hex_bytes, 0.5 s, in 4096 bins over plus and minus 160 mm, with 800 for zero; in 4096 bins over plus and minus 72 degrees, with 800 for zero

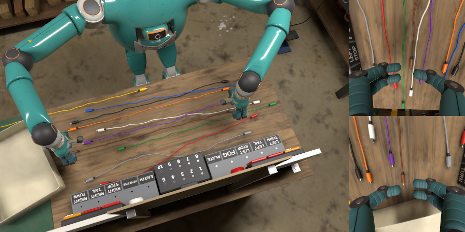R -392 1040 240, 1 100 0, 27 0 -96, 22, tips 0 -20 129, 12 19 130, -12 19 130. L 262 1037 424, 0 100 0, -27 0 96, 22, tips 0 20 130, 12 -19 131, -12 -19 131. Base. Camera 1110, 1 94 35, 100 -1 0

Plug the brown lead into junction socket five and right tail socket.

7EC80089D8067E37ECD488008008008008008008008008008008008927FD801808D27800800800800800800800800800800800800
